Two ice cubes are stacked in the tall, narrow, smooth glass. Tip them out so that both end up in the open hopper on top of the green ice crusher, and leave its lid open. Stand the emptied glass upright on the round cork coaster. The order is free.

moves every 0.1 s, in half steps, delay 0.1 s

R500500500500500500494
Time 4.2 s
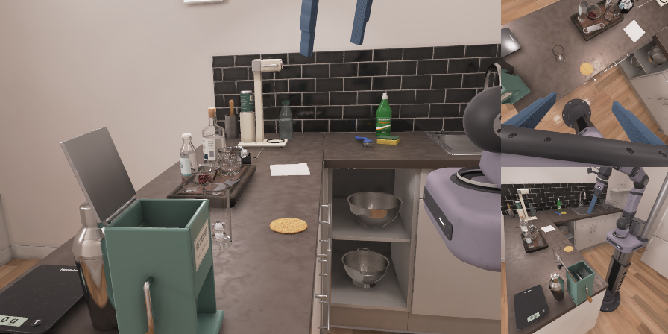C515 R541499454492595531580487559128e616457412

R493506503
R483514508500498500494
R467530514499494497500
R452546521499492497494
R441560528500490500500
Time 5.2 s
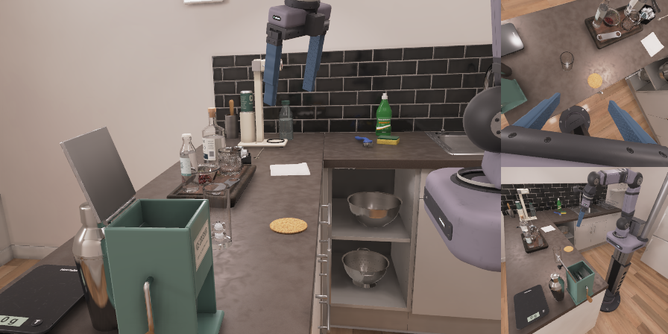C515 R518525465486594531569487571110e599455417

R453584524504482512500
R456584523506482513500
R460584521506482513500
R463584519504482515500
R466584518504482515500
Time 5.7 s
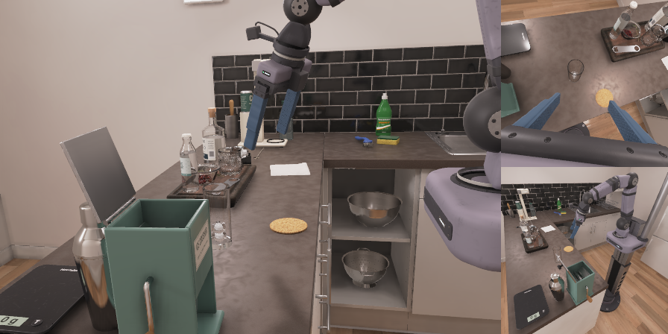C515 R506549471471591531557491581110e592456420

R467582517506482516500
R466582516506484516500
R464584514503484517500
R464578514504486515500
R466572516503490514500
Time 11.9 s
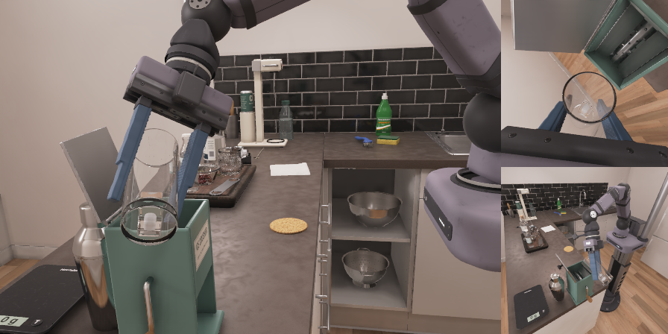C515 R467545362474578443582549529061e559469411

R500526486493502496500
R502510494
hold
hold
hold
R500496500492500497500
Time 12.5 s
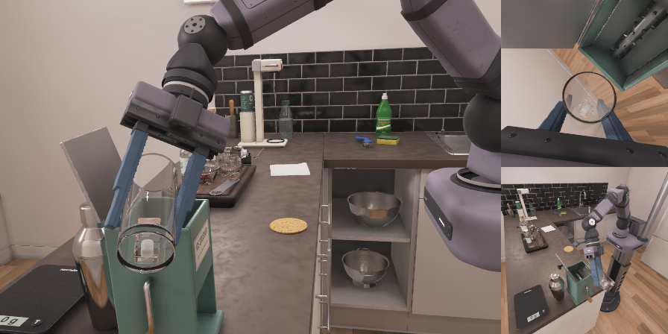C515 R467549360475577441583548527061e557470410

R500492500485500497500
R499488504476500496500
R501486506469500496500
R498484506466500494500
R498480506466500494500
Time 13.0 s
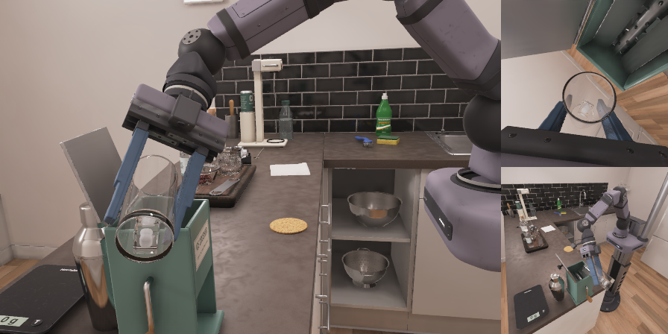C515 R467547360477567429585549519061e555472413

R498480506469500496500
R499480504471502497500
R498482506473502497500
R500482507476500496500
R500484507478500497500
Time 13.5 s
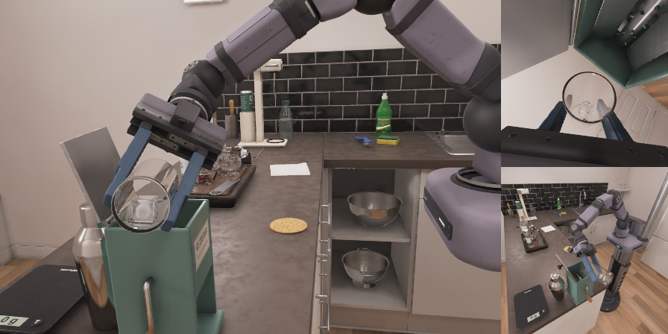C515 R467542362479543412587549503061e549477420

R500484507479500498500
R501488506484500499500
R499490504489500498500
hold
hold
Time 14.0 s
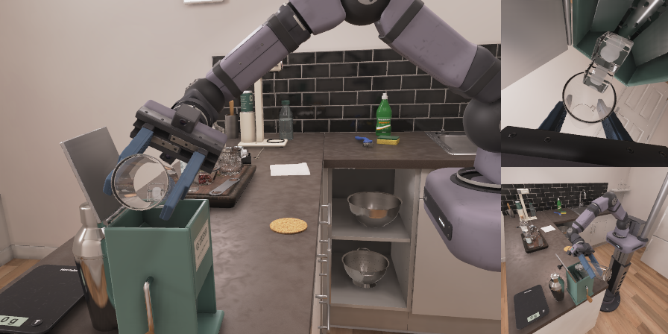C515 R467539363480530407588547497061e547480422

hold
hold
hold
hold
hold
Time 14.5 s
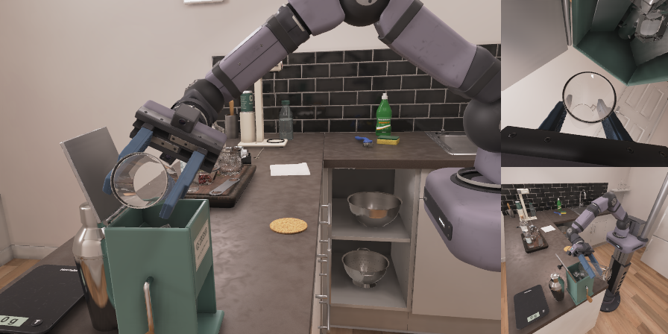C515 R467539363480530407588547497061e547480422

hold
hold
R506498513504500501500
R513496530509498501500
R524494554519498501500
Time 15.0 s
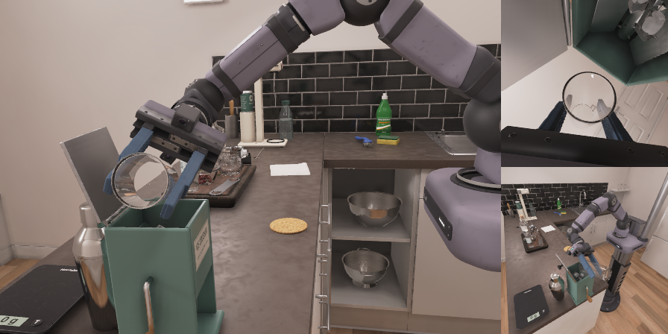C515 R467539365480532407588548498061e548479423

R532494572526498501500
R538496583532498502500
R543502591535498502500
R543506594535498502500
R542510595535498502500
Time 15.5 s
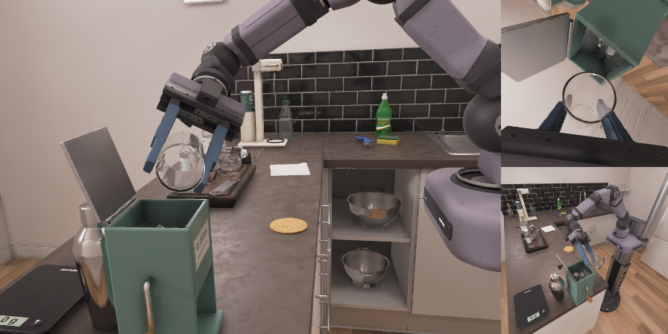C515 R477539386481556419587548512061e560469427

R541514597535498502500
R541516597535498502500
R541518597535498502500
R540520599537498503500
R537524599537498503500
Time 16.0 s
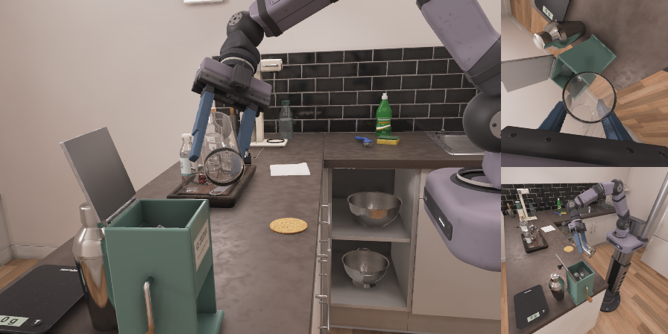C515 R488543413480578441586543528061e571463428

R537526599537498503500
R534528600535498502500
R533526599535498502500
R533528599537498503500
R532528600537498503500
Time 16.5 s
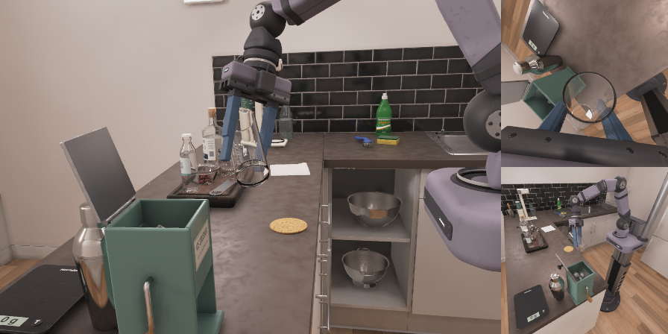C515 R497550440478593470584534542061e578460428

R532528600537496503500
R529530601537496503500
R526532599537496503500
R524530598537496503500
R524532598536494504500
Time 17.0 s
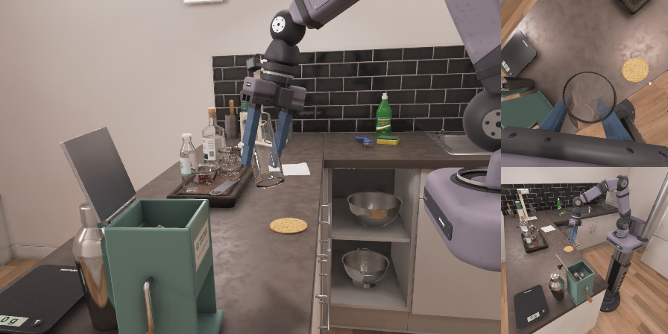C515 R505559467476597502582519554061e582459429

R525534596536492504500
R523536595536492504500
R521538591534492506500
R520544585532488507500
R518546577529486507500
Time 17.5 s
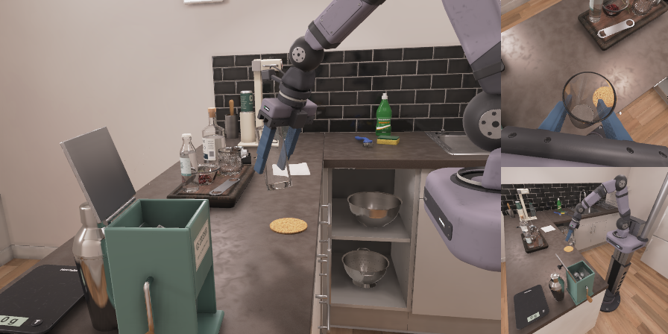C515 R511569493470590530577504564061e581460433

R512540554522488507500
R509532533513490506500
R507526522508492506500
R506526523508492506500
R509536523508488506500
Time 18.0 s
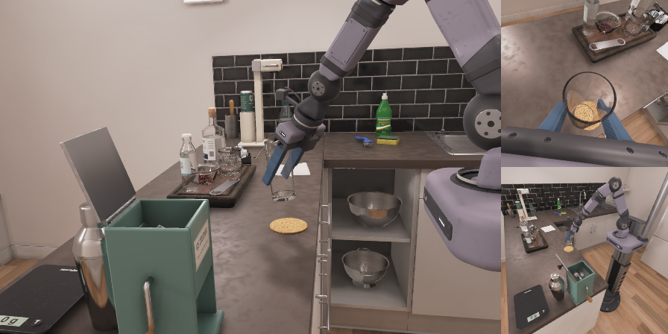C515 R514579505461583540570498571061e578464440

R508550520508482510500
R510558514505480511500
R509554504502482508500
R507542500501484506500
R504528498499490504500
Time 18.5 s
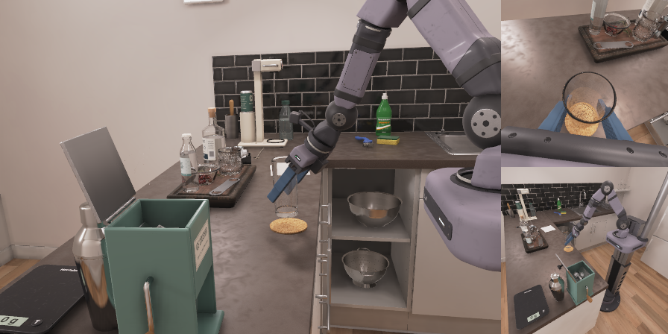C515 R517592509449577537558499581061e575471453

R502514497501494503500
hold
hold
hold
R502500501
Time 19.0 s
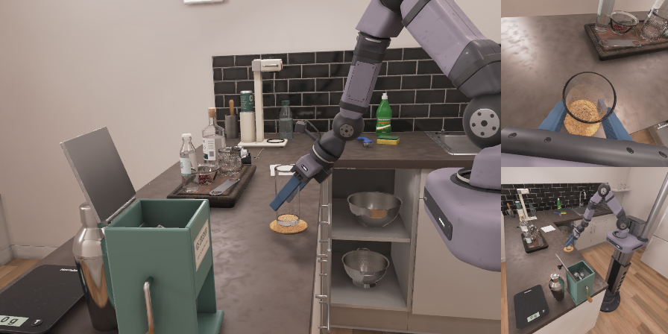C515 R517596509446576535555500584061e574473455

R501504503
R502506504499502502500
R502506504
R502504501500500500500
R500504500
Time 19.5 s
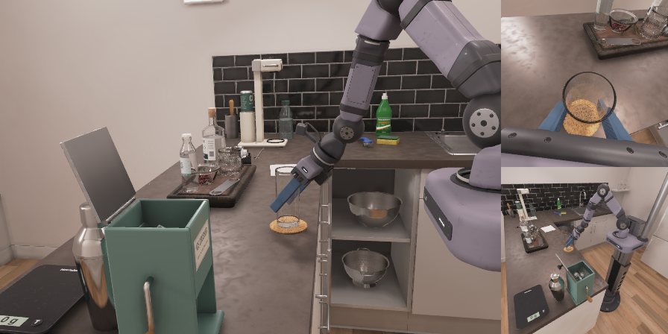C515 R517597509446576535555500583061e574474457

R500504500
R501504498
R501504498
R500498500
hold
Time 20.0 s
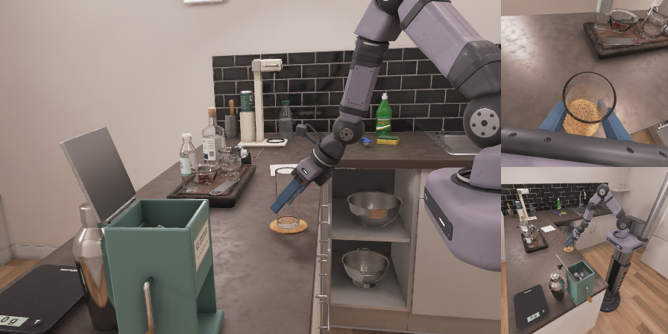C515 R517598509446576536555500583061e574474457

R500498500
hold
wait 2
R500498500500500500526
R500500500
hold
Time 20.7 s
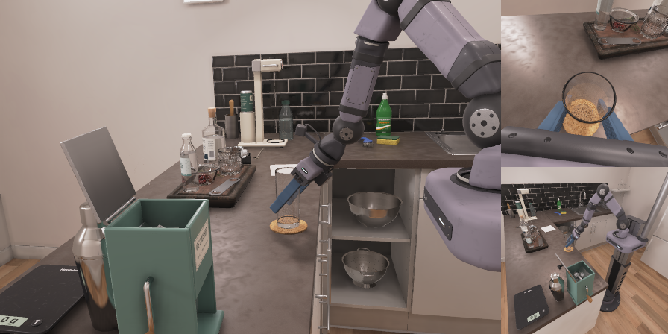C515 R517597510446576536555500583086e574474457

R501502498
R501502498500500500523
R509498494
R522494486498500496500
R539486473496500495500
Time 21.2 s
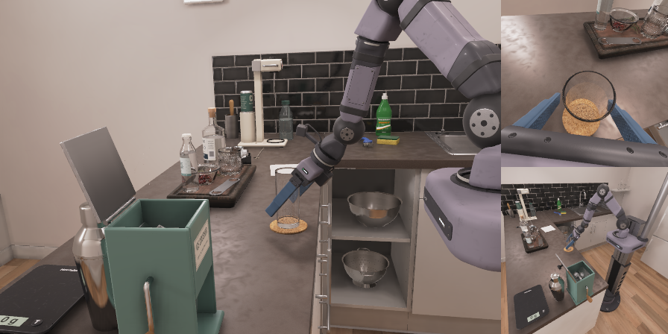C515 R519597508446577535555500583110e575473456

R558478459496500492500
R569466454494500491500
R566454455493500493500
R551442467
R530432479500500500500
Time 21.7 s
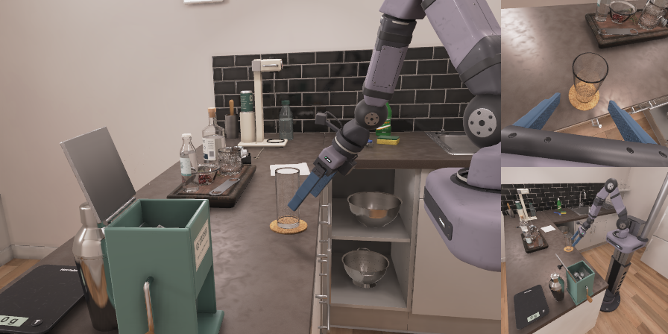C515 R534588498451581532555501583110e588462442

R506426494504500505500
R485418512508500510500
R474420521508500510500
R470430521508500510500
R474448517506500509500
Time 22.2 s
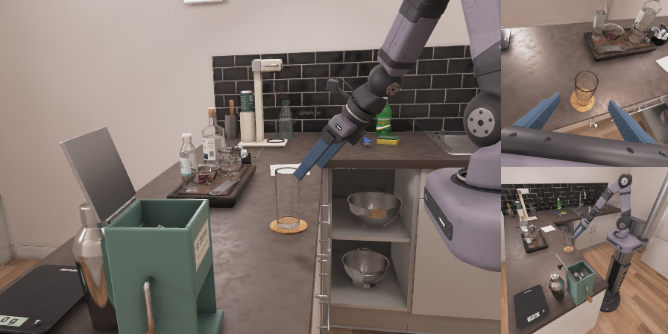C515 R533567499446576537555499583110e596456427

R483464511506500506500
R491478506502500504500
hold
hold
hold
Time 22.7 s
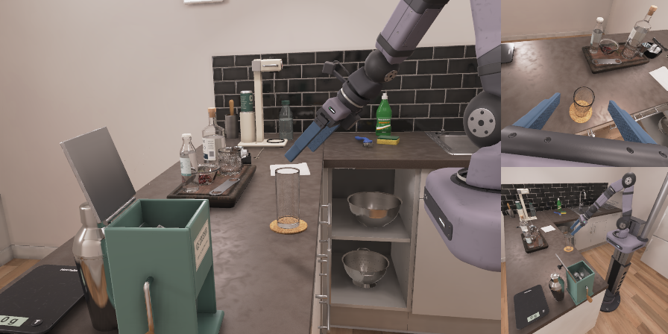C515 R530560501443572539555499583110e597456425

hold
hold
hold
hold
hold
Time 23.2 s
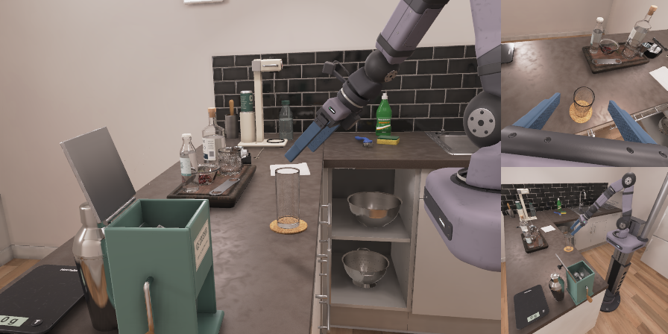C515 R530560501443572539556499583110e597456425

hold
hold
